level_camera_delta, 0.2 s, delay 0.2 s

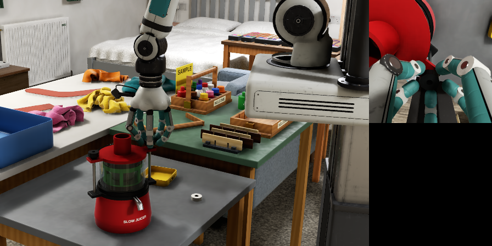R -78 491 1377, 0 100 0, 95 0 33, 34, tips 0 -25 146, 24 -7 146, 15 20 146, -14 21 147, -24 -7 146. Base. Camera 712, 1 31 95, 100 -3 0

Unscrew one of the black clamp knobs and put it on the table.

R499500499500554501501t500501500i500500500m499500500r500500500l500500500 B500500500
